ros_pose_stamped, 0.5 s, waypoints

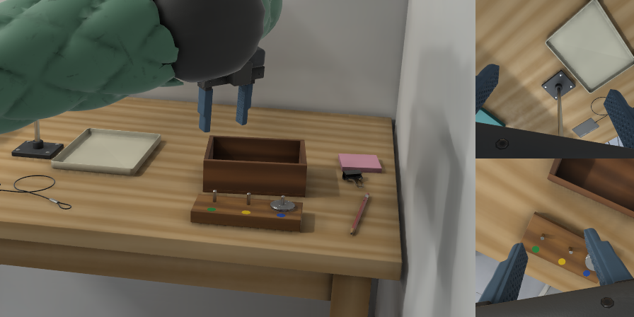R 829 42 153, 2 13 -99, 99 11 3, 60. L 757 465 288, 0 0 -100, 0 -100 0, 110. Camera 278 -1059 536, 44 83 -34, 89 -45 3
right_pose: {position: {x: 0.8291, y: 0.0422, z: 0.1532}, orientation: {x: -0.665, y: -0.744, z: -0.055, w: 0.039}}
right_gripper: {position: 0.0600}
left_pose: {position: {x: 0.7567, y: 0.4652, z: 0.2883}, orientation: {x: 1.000, y: 0.000, z: -0.001, w: 0.000}}
left_gripper: {position: 0.1100}

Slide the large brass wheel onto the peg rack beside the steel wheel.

right_pose: {position: {x: 0.9369, y: 0.1695, z: 0.0959}, orientation: {x: -0.861, y: -0.501, z: -0.075, w: 0.043}}
right_gripper: {position: 0.0574}
left_pose: {position: {x: 0.7562, y: 0.4654, z: 0.2886}, orientation: {x: 1.000, y: 0.000, z: 0.000, w: 0.000}}
